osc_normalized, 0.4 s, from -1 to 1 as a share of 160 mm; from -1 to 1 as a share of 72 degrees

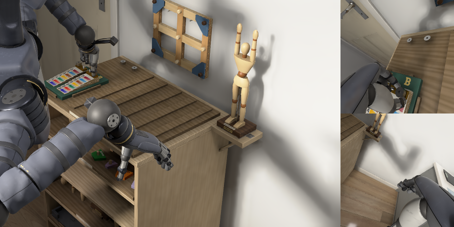R 341 -360 257, 0 0 -100, 94 34 0, 96, tips 15 -12 123, 21 106 124, 4 106 125, -13 107 122, -28 104 102. L 322 516 78, 0 0 -100, -22 -97 0, 9, tips 15 -29 125, 15 -64 126, 7 -43 74, -10 -40 66, -21 -39 59. Base. Camera 126 -1453 1109, 21 82 -53, 97 -23 4

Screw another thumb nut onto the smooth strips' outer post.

[0.000, 0.000, 0.000, 0.000, 0.000, 0.000, -1.00, 0.000, 0.000, 0.000, 0.000, 0.000, 0.000, 0.000, 0.000, 0.000, 0.000, 0.000, 0.000, 0.000, 0.000, 0.000, 0.012, 0.007, 0.002, 0.006, -0.003, -0.167, 1.00, 0.012, -0.114, -0.047, 0.019, 0.112, -0.049, 0.000, 0.000, -0.014, 0.000, 0.001, -0.016, 0.001, 0.001, -0.020, 0.000, 0.000, 0.000]
